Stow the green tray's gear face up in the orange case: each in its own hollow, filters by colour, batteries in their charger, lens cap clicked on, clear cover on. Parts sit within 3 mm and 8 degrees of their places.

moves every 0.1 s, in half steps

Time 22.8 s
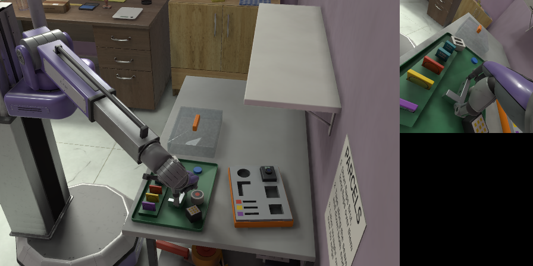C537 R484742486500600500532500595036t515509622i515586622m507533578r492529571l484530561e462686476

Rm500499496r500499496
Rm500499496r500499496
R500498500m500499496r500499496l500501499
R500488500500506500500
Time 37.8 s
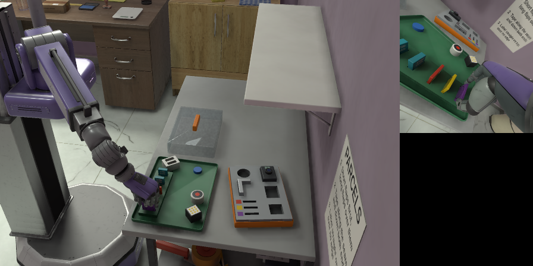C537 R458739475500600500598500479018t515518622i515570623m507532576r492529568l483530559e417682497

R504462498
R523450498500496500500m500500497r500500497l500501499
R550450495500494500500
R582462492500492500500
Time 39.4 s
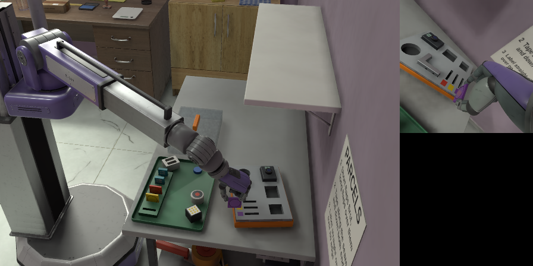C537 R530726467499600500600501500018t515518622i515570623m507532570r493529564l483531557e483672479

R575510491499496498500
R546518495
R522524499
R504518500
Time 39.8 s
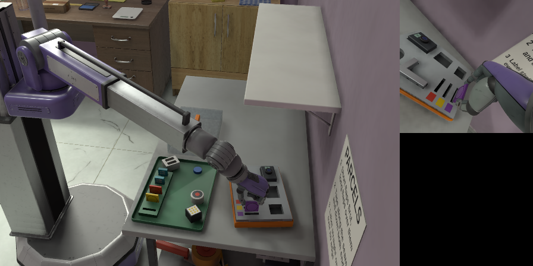C537 R541729466499600500600501502018t515518622i515570623m507532570r493529564l483531557e494676477

hold
hold
R497496499
hold
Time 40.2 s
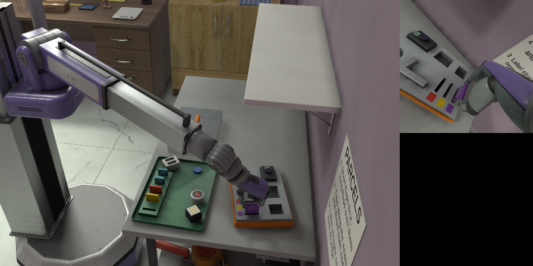C537 R541730466500600500600500502018t515518622i515570623m507532570r493529564l483531557e494677477

hold
hold
hold
hold
R496496502
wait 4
R501500502
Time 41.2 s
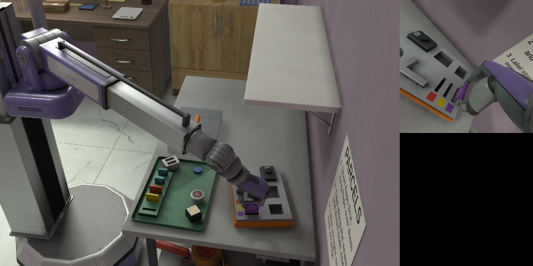C537 R541730466500600500600500502018t515518622i515570623m507532570r493529564l483531557e494676477

R501504502502498499500
R501508502
R498510501
R498510501
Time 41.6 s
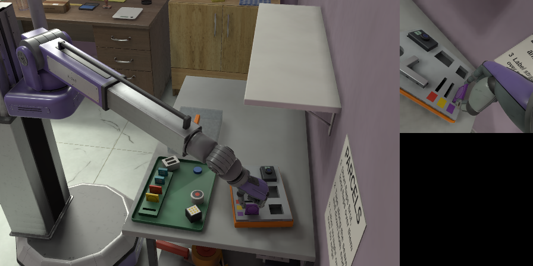C537 R541732466500600501600500503018t515518622i515570623m507532570r493529564l483531557e494678477

R498510501
R498510501
R498510501
R498510501
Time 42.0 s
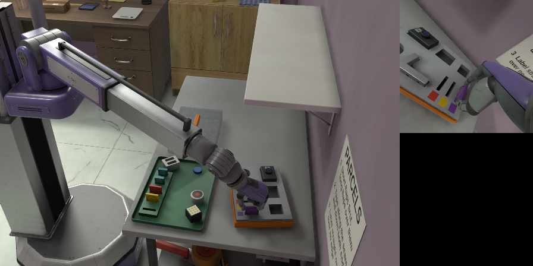C537 R541734466500600501600500502018t515518622i515570623m507532570r493529564l483531557e494680477

R498510501
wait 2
Rt501520495i503479495
R500496500t500509499i501491499r500500499
Rt500499500i500501500r500500501
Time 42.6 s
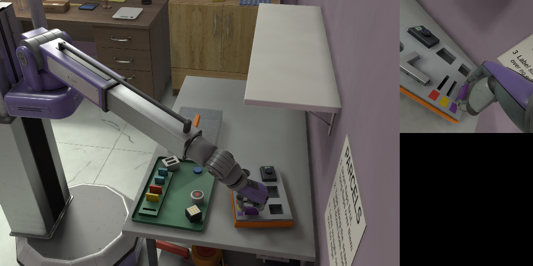C537 R541736466500600501600500502018t514518622i515570623m507532570r493529564l483531557e494681477

R498496501r499500500
Rr500500499
Rt500499500i500501500r500500499
Rt500498500i500501500
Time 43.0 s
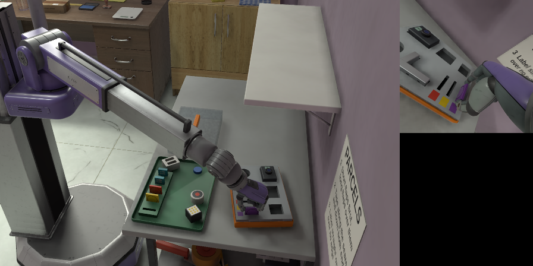C537 R541736466500600501600500502021t514515622i515572623m507532570r493529565l483531557e494681477

R498494501500502500500t500495500i500506500m500500503r500500502l500500502
R493480503500508500500t500493500i500511500m500499506r499500505l500499505
R484464507500514500500t500491500i500513500m499502510r499501509l499501507
R464462518498524501500t500494500m500502507l500500505
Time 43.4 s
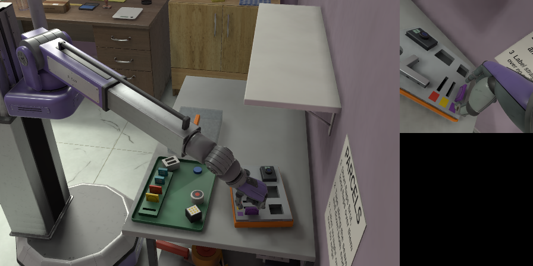C537 R540732466500600501600500498033t514508622i515582623m507532576r492529570l483530561e492678478

R447472528500532500500t500498500m499503509r499502506l499502508
R430486535500538500500t501501500m500503506r499502505l500502507
R425494538500540500500t501502500m500503506r500501503l500501503
R424502540498542501500m500501503r500501502l500501502
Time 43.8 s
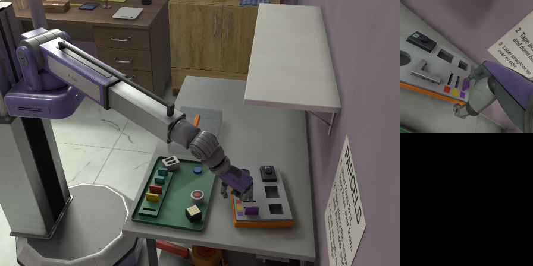C537 R528729472500600501597500474039t515507622i515586623m507535585r491531577l482532568e480675491

R424504540500542500500m500501502l500500502
R423506538500542500500
R423506538500540500500
R425506538499540503500
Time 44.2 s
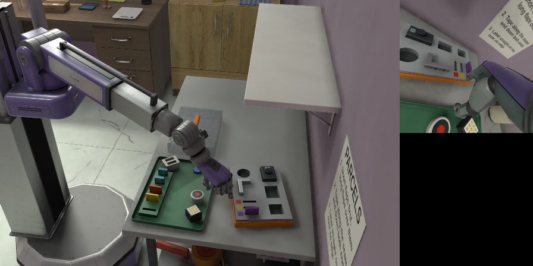C537 R513730480501600500585499448039t515507622i515586623m507536586r491532578l482532570e467676506

R427508537501538502500
R434514534501530502500
R443518529500520500500
R462524519
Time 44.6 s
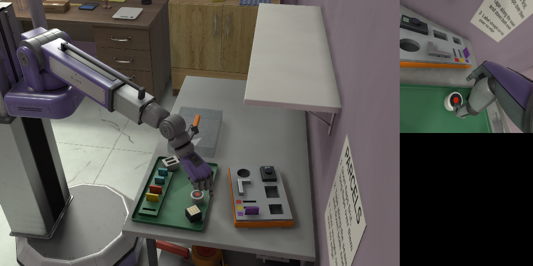C537 R501733486501600500573500432039t515507622i515586623m507536587r491532578l482532570e457678517

R480526509
R493520503
hold
hold
